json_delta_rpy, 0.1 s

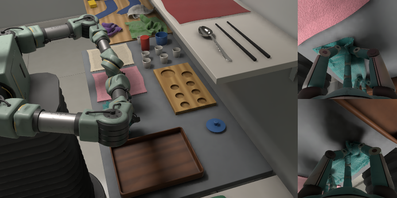R 442 -79 18, 0 0 -100, -100 0 0, 12, tips 0 0 144, 18 11 143, -18 12 144. L 449 78 16, 1 0 -100, 100 0 1, 7, tips 0 14 143, 10 -3 142, -9 -4 142. Base. Camera 374 -932 899, 16 74 -65, 96 -26 -6

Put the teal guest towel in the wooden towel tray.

{"right": {"grip": 0.00}, "left": {"grip": 0.00}}
